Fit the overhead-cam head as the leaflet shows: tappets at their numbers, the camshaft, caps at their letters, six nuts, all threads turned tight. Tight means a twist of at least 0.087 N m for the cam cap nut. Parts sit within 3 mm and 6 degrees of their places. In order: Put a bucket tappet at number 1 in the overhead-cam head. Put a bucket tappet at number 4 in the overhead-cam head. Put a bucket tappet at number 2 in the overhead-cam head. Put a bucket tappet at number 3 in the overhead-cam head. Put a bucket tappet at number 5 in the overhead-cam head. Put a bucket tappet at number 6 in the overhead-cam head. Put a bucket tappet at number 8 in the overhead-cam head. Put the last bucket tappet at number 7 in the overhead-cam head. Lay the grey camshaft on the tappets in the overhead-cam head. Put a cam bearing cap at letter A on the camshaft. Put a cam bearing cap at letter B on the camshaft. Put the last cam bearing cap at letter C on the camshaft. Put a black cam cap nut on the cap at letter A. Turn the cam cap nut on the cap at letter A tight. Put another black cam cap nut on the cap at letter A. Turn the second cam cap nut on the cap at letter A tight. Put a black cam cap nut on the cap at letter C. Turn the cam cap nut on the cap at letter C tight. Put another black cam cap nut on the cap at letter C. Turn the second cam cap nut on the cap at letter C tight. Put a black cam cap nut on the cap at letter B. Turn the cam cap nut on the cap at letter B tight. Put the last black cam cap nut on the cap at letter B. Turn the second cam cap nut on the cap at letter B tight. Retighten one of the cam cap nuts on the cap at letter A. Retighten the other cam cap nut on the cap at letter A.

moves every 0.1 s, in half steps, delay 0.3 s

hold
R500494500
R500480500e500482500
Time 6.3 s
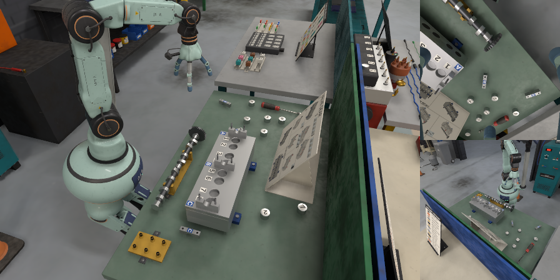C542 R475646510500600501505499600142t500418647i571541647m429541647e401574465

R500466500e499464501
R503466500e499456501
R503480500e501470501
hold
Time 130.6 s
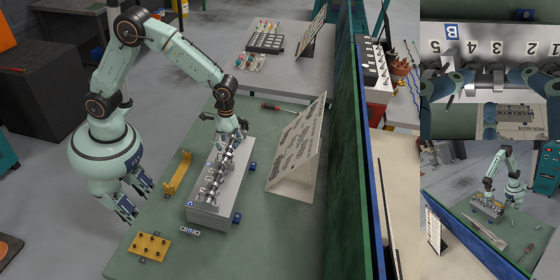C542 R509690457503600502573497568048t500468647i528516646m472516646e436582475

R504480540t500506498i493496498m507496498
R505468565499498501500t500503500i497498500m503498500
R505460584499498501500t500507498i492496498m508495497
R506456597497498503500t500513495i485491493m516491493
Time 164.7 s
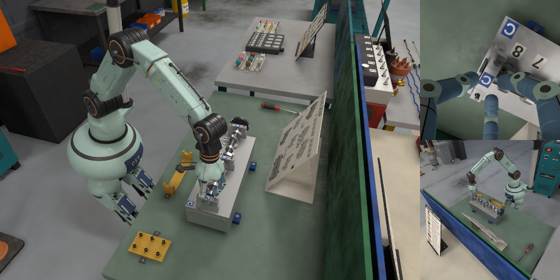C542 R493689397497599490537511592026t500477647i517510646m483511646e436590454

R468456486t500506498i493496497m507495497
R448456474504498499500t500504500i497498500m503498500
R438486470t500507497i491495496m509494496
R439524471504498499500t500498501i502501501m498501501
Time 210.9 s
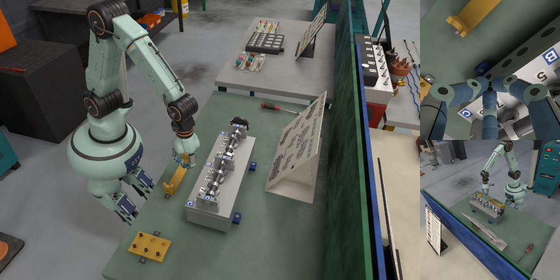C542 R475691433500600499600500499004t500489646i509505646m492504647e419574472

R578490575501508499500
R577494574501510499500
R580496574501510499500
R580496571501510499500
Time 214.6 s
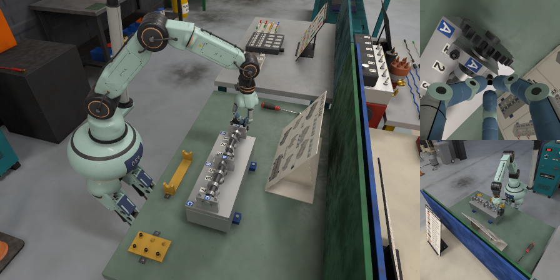C542 R530685488501600501600499491007t500488647i510506647m490506647e449591486

R500500500500382500500t500504498i496497497m504497497
R500500500500380500500t500506497i493496496m507496496
R500500500499382501500i493495496
R500500500499380501500
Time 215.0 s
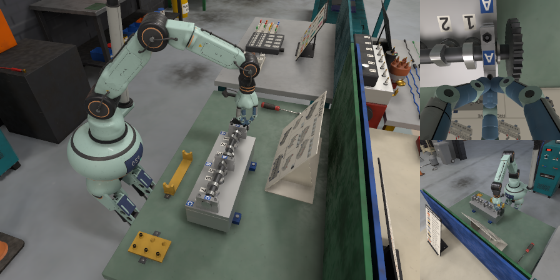C542 R530686488501600501563499578000t500493648i507504648m493504648e449591487

R500500500500380500500
R500500500500382500500
R500500500500382500500
R500500500500380500500
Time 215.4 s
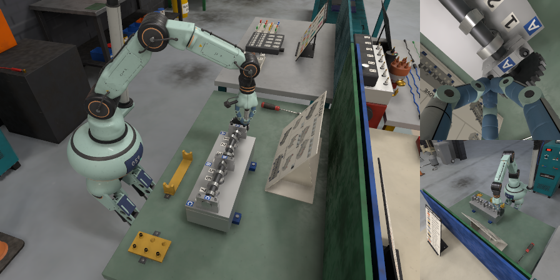C542 R530685488500600500479500598000t500493647i506504648m493504647e449591487

R500502500500390500500
R500508500500432500500
R500514500500484500500i494496496
R500512500500544500500
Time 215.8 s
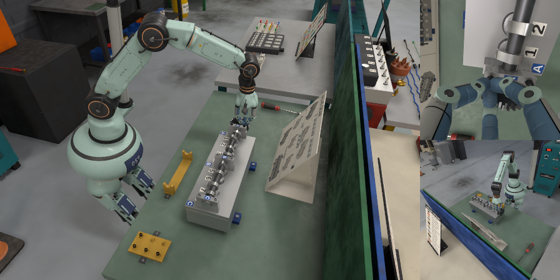C542 R530685488501600500411501546000t500493647i506504648m493504647e449591487

R500510500500592500500t500505498i494497497m506497497
R500510500500614500500t500515492i482490488m518490488
R501508501500620500500t500524484i471483476m529483476
R501508501500620500500t500529479i466480467m534480468
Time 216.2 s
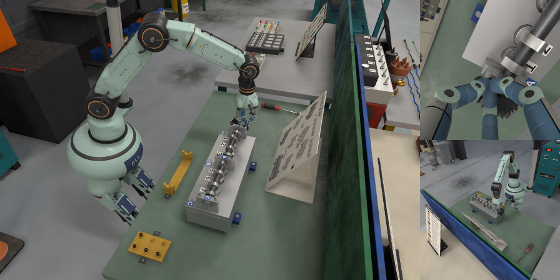C542 R530687488501600500409501541000t500493647i506504647m493504647e449591487

R501508501500620500500
R501508499500620500500i466480468
R501508499501620499500
R501508499501620499500
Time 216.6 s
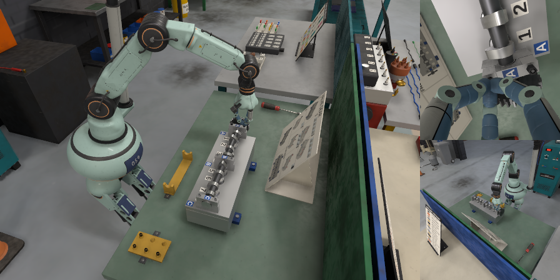C542 R529687488501600500481500598000t500495646i505503647m494503646e449591487

R501508499500620500500
R501508499501620501500
R501508499500618500500
R501508499500618500500
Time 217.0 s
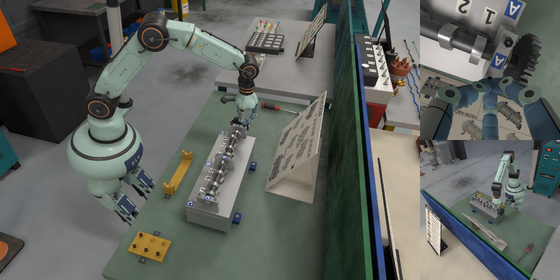C542 R530687488501600500564499577000t500495646i505503647m494503646e449591487

R500508500500620500500
R500508500500620500500
R500508500500620500500
R500508500501620499500
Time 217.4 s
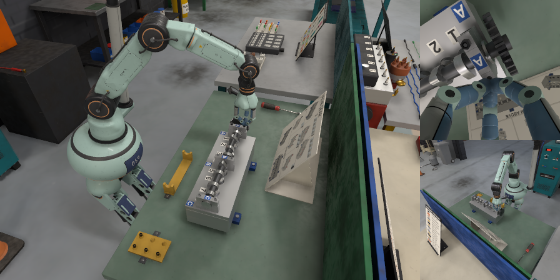C542 R530687488501600500600499501000t500495646i505503646m495503646e449591487

R500508500501620499500
R500508500500618500500
R500508500500622500500
R501508501500622500500
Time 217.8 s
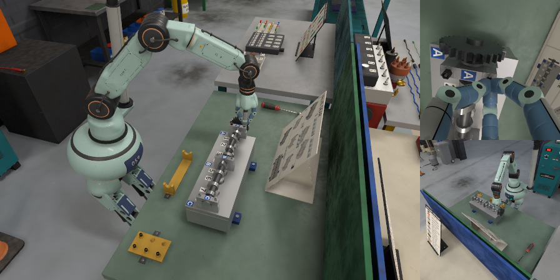C542 R530687488501600500565499424000t500495646i505503646m494503646e449591487

R501508501500618500500
R501508501501618499500
R501508501501620499500
R501508501500620500500
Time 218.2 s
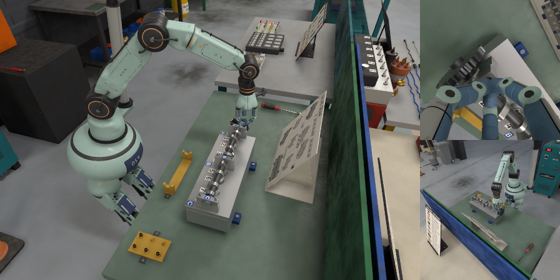C542 R530687488501600500483500401000t500495646i505504646m494503646e449591487

R503508500500612500500
R503508500500572500500
hold
R503508500500506500500
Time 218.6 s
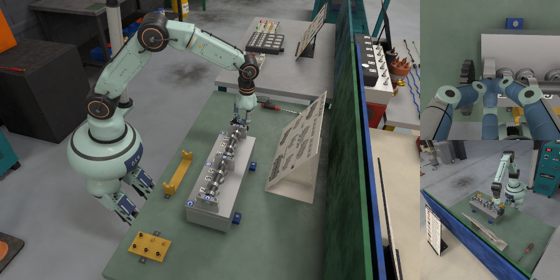C542 R529687488501600500414501449000t500495646i505504647m494504646e449591487

hold
R503506500
R503500500
R503492500500492500500
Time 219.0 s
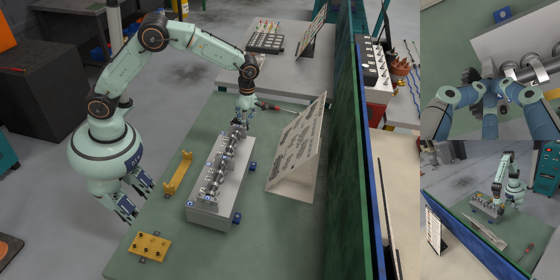C542 R529687488501600500405501468000t500495646i505504647m494504646e449591487

R503490500500452500500
R503492500500408500500
R500500500500388500500
R500502500500384500500
R500500500500384500500
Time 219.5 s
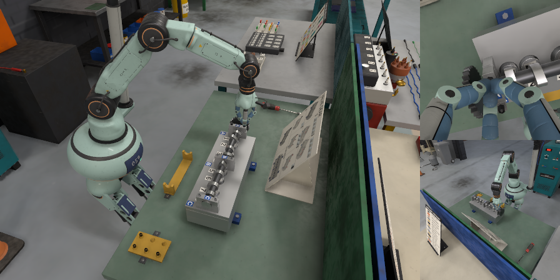C542 R530686488501600500416501446000t500495646i505504647m495504646e449591487

R500500500500384500500
R500500500500382500500
R500500500499382501500t500525482i469482471m530482472
R500500500499384501500t500519487i476486480m524486481
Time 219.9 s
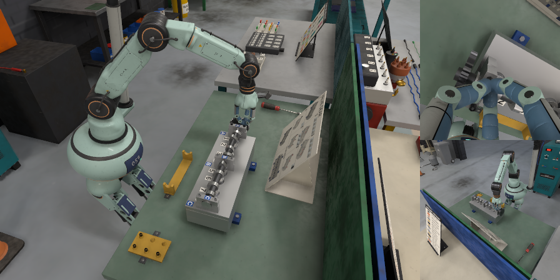C542 R530686488501600500487500401000t500495646i505504647m495504646e449591487

R500500500501384501500t500512492i483490488m517491488
R500500500501384501500t500506496i491495494m508496494
R500500500500384500500t500502498i496498498m503499498
R500500500499382501500t500502498i496499498
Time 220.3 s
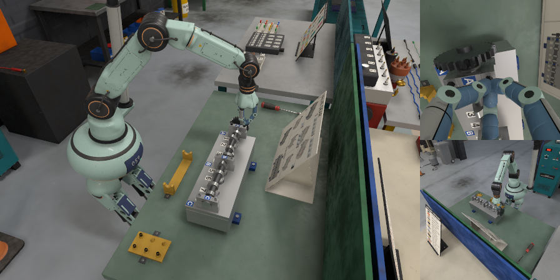C542 R530686488501600500568499426000t500495646i505504647m494504646e449591487

R500500500499382501500
R500500500500382500500
R500500500500384500500
R500500500500382500500
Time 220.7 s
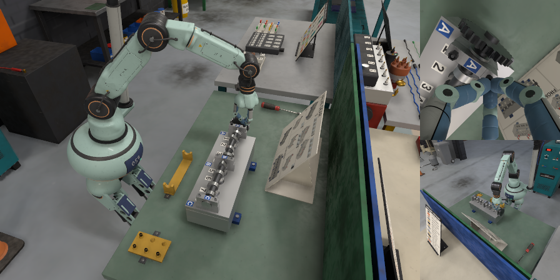C542 R530686488501600500600499493000t500493646i506504647m493504647e449591487

R500500500500382500500
R500500500499384501500
R500500500499386501500
R500502500500384500500
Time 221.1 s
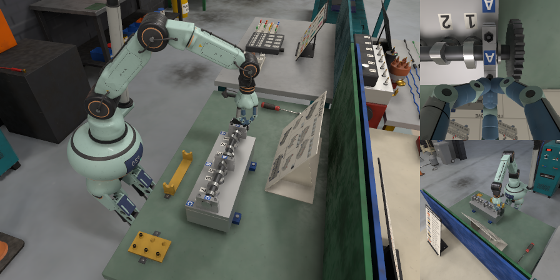C542 R530686488501600500560499580000t500493646i506504647m493504647e449591487

R500500500500384500500
R500500500500382500500
R500500500500382500500
R500500500500382500500
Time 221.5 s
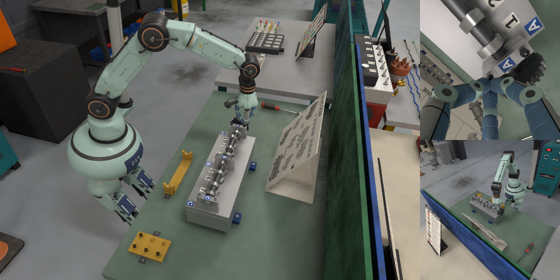C542 R530686488501600500478500598000t500493646i506504647m493504647e449591487

R500502500500392500500
R500508500500434500500
R500514500500486500500
R500512500500544500500
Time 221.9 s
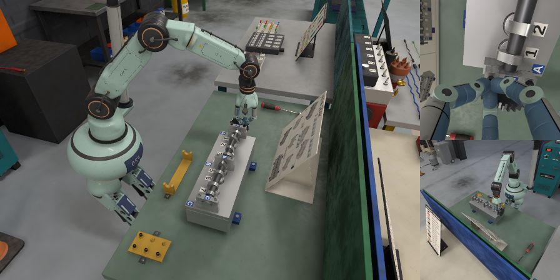C542 R530686488501600501411500546000t500493646i506504647m493504647e449591487

R500510500500592500500
R500510500500614500500m504499498
R500510503500620500500
R500510503500620500500
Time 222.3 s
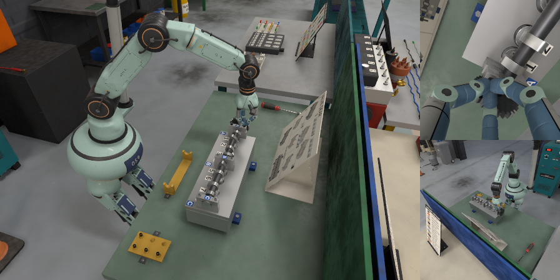C542 R530687488501600500413501549000t500492646i505504646m493504647e449591487

R501510501500618500500
R501510501500620500500i497500499
R501510501500618500500
R503510500501620499500t500503498
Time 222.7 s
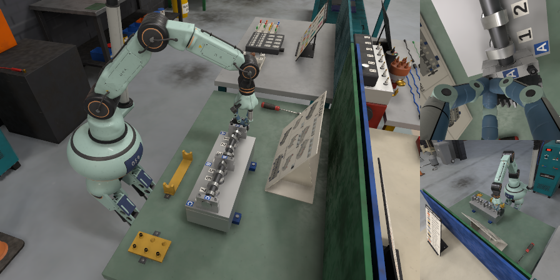C542 R529687488501600500482500598000t500492646i505503646m493504646e449591487

R503510500501620499500
R503508500500620500500
R503508500500620500500i497501499
R503508500500620500500
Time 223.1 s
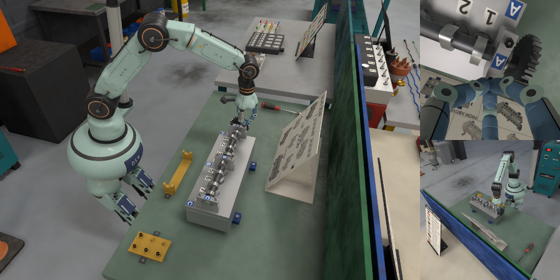C542 R529687488501600500563499577000t500492646i506503645m493504646e449591487

R501508499501618499500
R501508499501618499500
R501508499500620500500
R501508499500622500500t500503499i497502500
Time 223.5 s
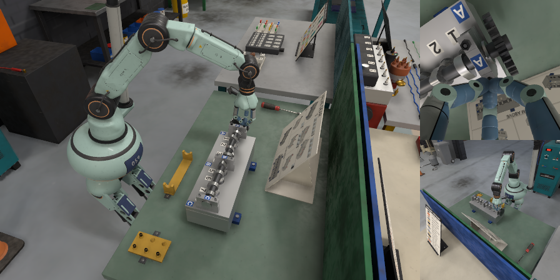C542 R530687488501600500600499501000t500492646i506503645m493504646e449591487

R500508500500618500500
R500508500500618500500
R501508499500618500500t500502498
R501508499501622499500
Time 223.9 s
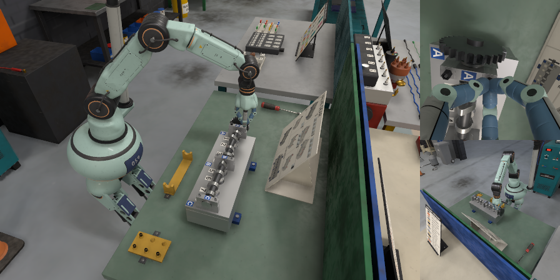C542 R530687488501600500564499424000t500492646i506503645m493504646e449591487

R501508499501620499500
R500508500500618500500i498502500m504498498
R500508500500618500500
R500508500500620500500
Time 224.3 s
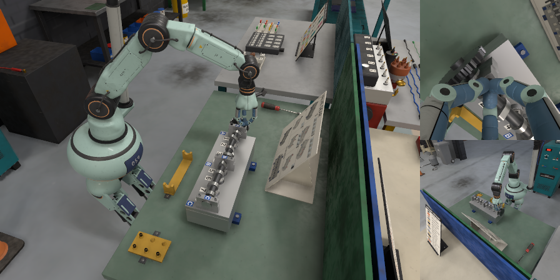C542 R530687488501600500483500402000t500492645i505503645m493504646e449591487

R500508500501612501500m503498498
R500508500501572501500
R500508500500526500500
hold
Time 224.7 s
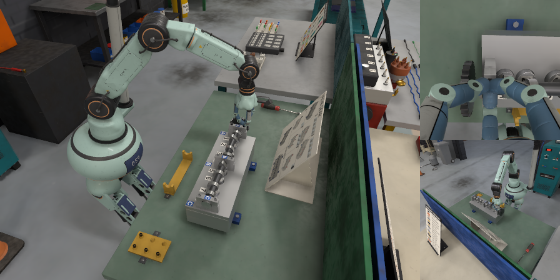C542 R530687488501600500414501450000t500492645i506503645m493504646e450591487

hold
hold
R499498501
R499492501500492500500
